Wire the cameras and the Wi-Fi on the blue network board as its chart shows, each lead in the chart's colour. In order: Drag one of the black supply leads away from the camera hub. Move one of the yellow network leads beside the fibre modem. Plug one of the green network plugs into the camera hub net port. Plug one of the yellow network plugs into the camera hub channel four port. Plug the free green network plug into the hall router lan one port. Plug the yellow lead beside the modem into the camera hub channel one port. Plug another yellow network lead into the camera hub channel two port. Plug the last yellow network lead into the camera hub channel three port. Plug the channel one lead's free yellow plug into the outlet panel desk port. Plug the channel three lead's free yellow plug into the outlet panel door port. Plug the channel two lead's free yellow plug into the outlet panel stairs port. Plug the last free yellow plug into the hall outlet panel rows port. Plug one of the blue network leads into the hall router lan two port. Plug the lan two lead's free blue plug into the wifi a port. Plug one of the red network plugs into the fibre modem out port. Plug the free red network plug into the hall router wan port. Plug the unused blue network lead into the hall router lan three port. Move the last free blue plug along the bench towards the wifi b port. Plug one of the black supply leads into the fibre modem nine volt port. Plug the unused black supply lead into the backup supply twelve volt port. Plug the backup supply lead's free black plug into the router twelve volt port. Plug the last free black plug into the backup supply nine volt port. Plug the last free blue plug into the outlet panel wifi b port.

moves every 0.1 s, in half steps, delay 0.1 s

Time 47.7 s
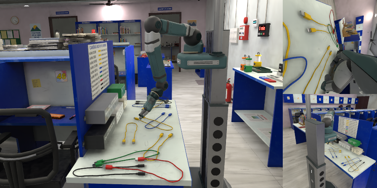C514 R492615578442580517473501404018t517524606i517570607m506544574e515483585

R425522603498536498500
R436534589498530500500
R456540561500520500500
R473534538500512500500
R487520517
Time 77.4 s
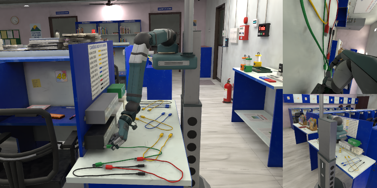C514 R458622495426563476531500405004t519533606i518558608m507545563e502504564

B474500504
B472500506
B482500505
hold
hold
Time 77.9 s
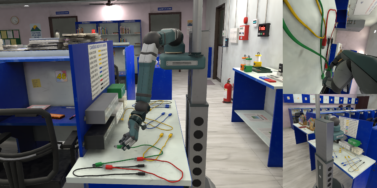C514 R470622493426563475532500405004t519533606i518558608m507545563e512504563

R496500500
hold
hold
hold
hold
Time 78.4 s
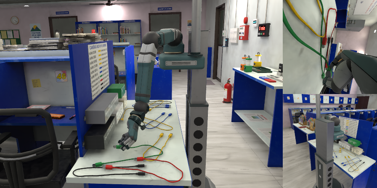C514 R469622493426563475532500405004t519533606i518558608m507545563e512504563

hold
R501490516500502500500
R503478536502504498500
R506464564504506496500
R506458590504508496500
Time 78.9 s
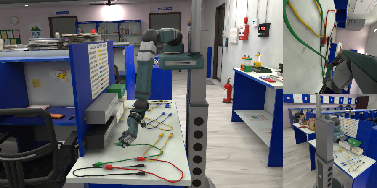C514 R470618500427564477530501405004t519533606i518558608m507545563e511497564

R506462612503512494500
R507474624503514492500
R506494630505516491500
R506512630505516493500
R503530624505516493500
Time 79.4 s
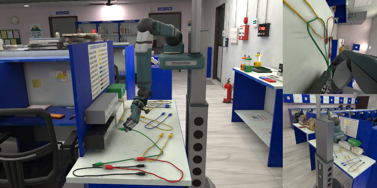C514 R473613528429569487520502402004t519533606i518558608m507545563e506486568

R498544615505518493500
R486544588504516496500
R476538562502514498500
R473524535502512498500
R475510516
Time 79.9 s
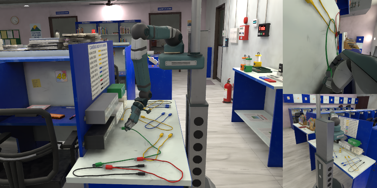C514 R471623551431572498507504400004t519533606i518558608m507545563e497492573

R484502505500504500500
hold
Rt500516491
R500500500
hold
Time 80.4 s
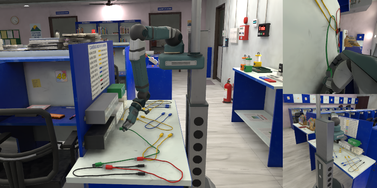C514 R468624552431572500505504400004t519533606i518558608m507545563e495494575

hold
hold
hold
hold
R502500500
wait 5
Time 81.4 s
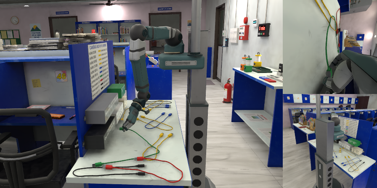C514 R468624552431573500505504400004t519533606i518558608m507545563e495494575

R497498508
R494498519502504500500
R489500529502506498500
R485500534502508498500
R483500530502508500500
R484498520
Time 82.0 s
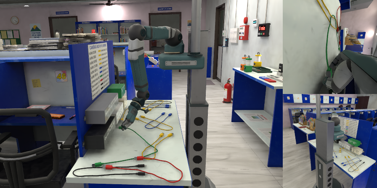C514 R466624558432573504500506400004t519533606i518558608m507545563e492493578

R485500511500504500500
R484500505500504500500
R484500501
R486498499500502500500
R490498499
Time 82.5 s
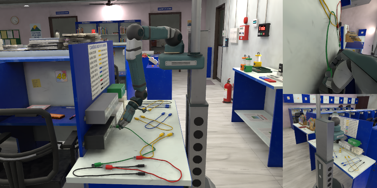C514 R462624560432573506497506400004t519533606i518558608m507545563e490493580

R492498497
R492500497
R494500499500500500500
hold
hold
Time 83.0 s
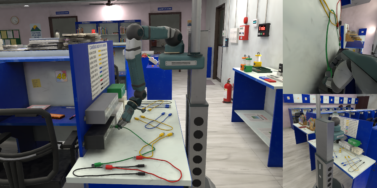C514 R461624560432573507496506400004t519533606i518558608m507545563e490493580

Rt499518490i504481488
R496498498t500519489i505480486
R494498499
R490498499500502500500
R488498497
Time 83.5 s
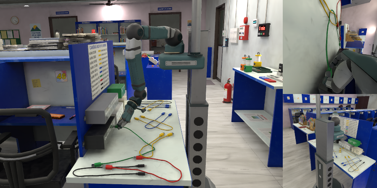C514 R461623560432573507496506400004t519533606i518558608m507545563e489492580

R484498497
R482500498
R482500498498502500500
R482500498498502500500
R484500497
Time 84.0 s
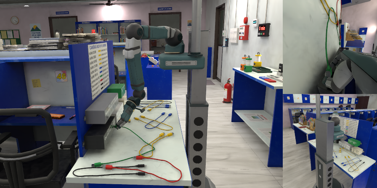C514 R459623560432573508495506400004t520533607i518558608m507545563e489492581

R486500497500502500500
R488500497
Rt500520488i504481488
hold
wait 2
R494500497
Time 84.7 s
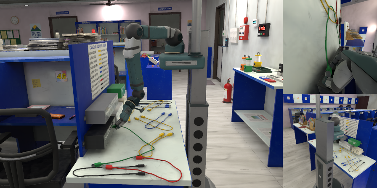C514 R458623560432573509494507400004t520533606i519558607m507545563e488492581

R498500496498500500500
R502502498
R504502498500498500500
R504502498
R504500498
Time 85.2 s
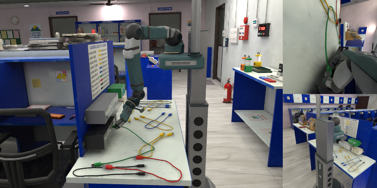C514 R458623560432573508495506400004t519533607i519558608m507545563e489492581

hold
hold
hold
R500500500 B500500500
hold
hold
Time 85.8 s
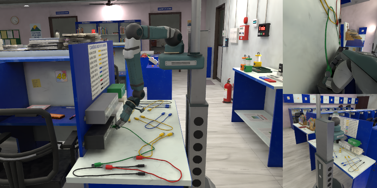C514 R459623560432573508495506400004t519533607i518558608m507545563e489492581

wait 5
Rt501515492i503486491
Rt500505498i501495498
Rt500499500i500501500
Rt500496501i500503500
Rt500494501i499507499m500500501
Rt499494499i499508499m500499505
Rt499499499i500505500m500498507
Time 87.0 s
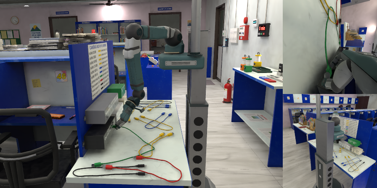C514 R459623560432573508495506400011t519528608i518563608m507545564e489492581

Ri500501500m500498508
R502498500m499500506
R508490499
R516482499500498500500
R528470497500494500500t499501500m500500501
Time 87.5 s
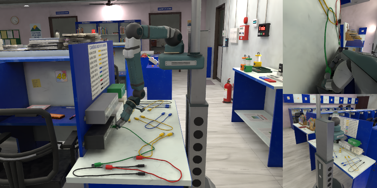C514 R460622560432573508495506400012t518528607i518566608m506544573e489491581

R540464496500492500500
R548462496500490500500
R548466496500490500500
R538476496500492500500
R526486498
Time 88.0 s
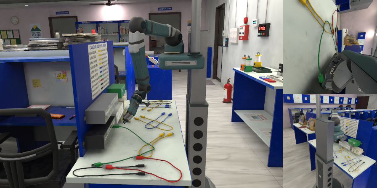C514 R470613559432573503503506400011t517529607i518566608m506544574e494483578

R512494501500498500500
hold
hold
R502500498500500498500t500499500i500501500
R510498499499506488500t499495500i499504500
R520494498498516474500
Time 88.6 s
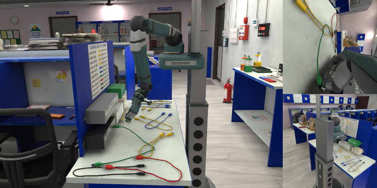C514 R473612559434575503503506400013t517528607i517567608m506544574e496481576

R536490497500530452500
R552488495502544436500
R564486494507558427500
R570484494513566426500
R570484494520572432500
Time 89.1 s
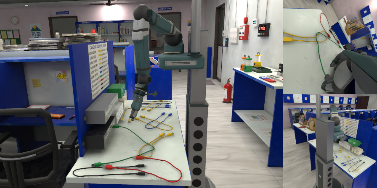C514 R488610558487597522468517407018t516524607i517570608m506544574e503466577

R572484493524576437500
R572486491531578447500
R573488491538578454500
R573492487545578464500
R573498485550576473500
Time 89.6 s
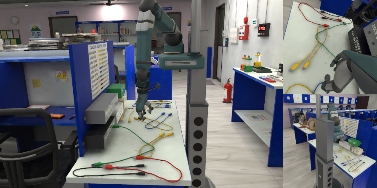C514 R509606557549580534434560455018t516524607i517570608m506544574e512462574

R573504483555572483500
R571508483560568492500
R567512482562566502500
R561518482566562514500
R549530485568562524500
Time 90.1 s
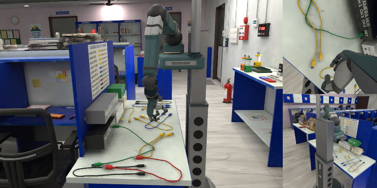C514 R528608552573561531431565533018t516524607i517570608m506544574e522474563

R533544491569560532500
R520556496568554538500
R510560499564548540500
R504548502550534536500
R500532502532522525500
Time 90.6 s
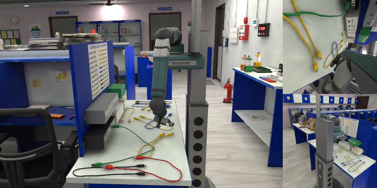C514 R533621551567566535446510584018t516524607i517570608m506544574e529506557

R500516502517510512500
hold
hold
R498500500
hold
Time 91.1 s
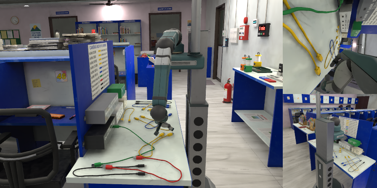C514 R533623551565567537450500587018t516524607i517570608m506544574e529512557

hold
hold
R508510499500498502500t501502499i501498499
R514522501500496502500t501507498i501494498m500500498
R514534501t501503499i501497499m501500500
R508540499t501507498i501494498m500500498
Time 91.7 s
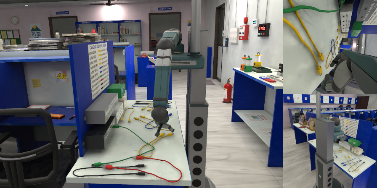C514 R535625551564567538449500586014t517526606i518567607m506544573e531514557

R502538500t500499500i500499500m500500501
R500530502498500500500t500503499i500495499m500500499
R500516502t500497502i499503502m500500502
Rt500498501
hold
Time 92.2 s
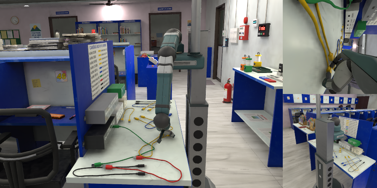C514 R536633551563567539448500585008t517530605i518563606m506544573e532523559

hold
hold
Rt500505500i500495500
hold
Ri501495500
Ri501495500
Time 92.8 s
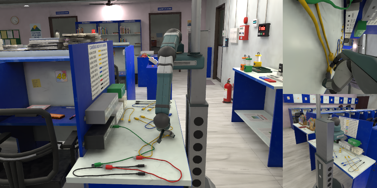C514 R536633551563567538448500586006t517532606i518562608m506544574e532523559

Ri501495500
Rt500499499i500497498
Rt501506496i501492495m500500497
Rt502513493i503488492
R500500500t501509496i502492495m500500497
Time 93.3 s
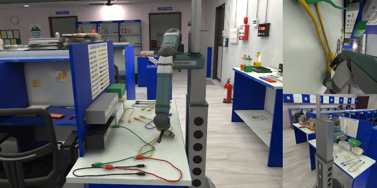C514 R536633551563567538448500586004t518533605i518559607m506544573e532523559

Rt500505498i500494497m500500497
Rt500506497i499492495m500500497
R500490500t500504498i500494497m500500497
R500478500m500500497
R500462500m500500497
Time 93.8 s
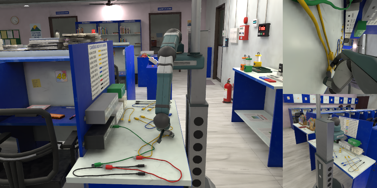C514 R536633551563567538448500586003t518534605i518559608m506544569e532522558

R500452500m500500497
R500454500
R500468500t500505497i501492496m500501497
R500482500i501493496
Rt500504498i501494497
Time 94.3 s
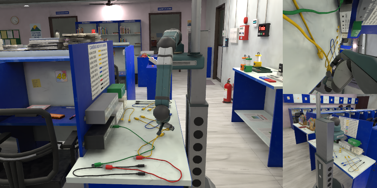C514 R536622551563568538448500586003t518534605i518559608m506544564e531510556

hold
hold
Rt500506497i501491496
hold
hold
hold
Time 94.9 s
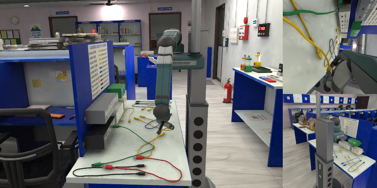C514 R536622551563567538448500586003t518534606i518559608m506545563e531510556

B496500501
B483500502
B468500504
B457500506
B457500507
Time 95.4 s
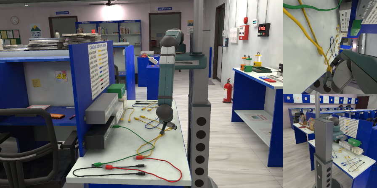C514 R544622550563567539448500585003t518534606i518559608m506545563e543510555

B466500505
B483500503
hold
hold
hold
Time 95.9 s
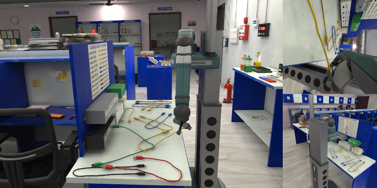C514 R557622548562567540446500584003t518534606i518559608m506545563e553510554

hold
hold
hold
R498486500489494491500
R498470500477486482500
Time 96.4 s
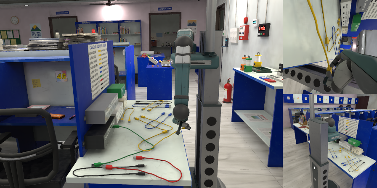C514 R557622549563567539446501584003t518534606i518559608m506545563e552508554

R492448501460474469500t501507497
R482438501445462460500t501509496i502489494
R464442499433454459500t501511495i503488493
R446460498429450465500t501513493i503486492
R427480495430446473500t501514492i502485491
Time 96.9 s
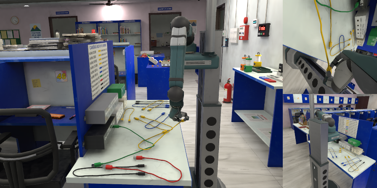C514 R552609548572562530433552553003t518534606i520558608m506545563e544478559

R413496492433442483500t501516492i501484490
R407504491433438495500
R407506491438434507500t502516491
R409506489443430518500
R409506489448428528500
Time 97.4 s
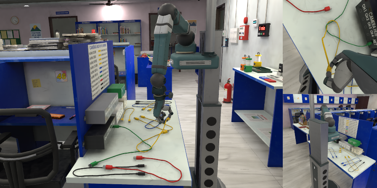C514 R531609546563571530429569485003t517534606i519558608m506545563e533469568

R407506489453426538500
R405506491459424547500
R405506491466424555500
R405506491474426562500
R407508493481430572500
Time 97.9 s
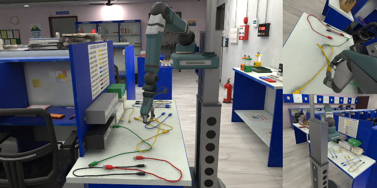C514 R505611543514596524446528421003t517534606i519558608m506545563e524467574

R409510493486434577500
R421522494492440581500
R431534495498446582500
R444542498501460570500
R454542501504476552500
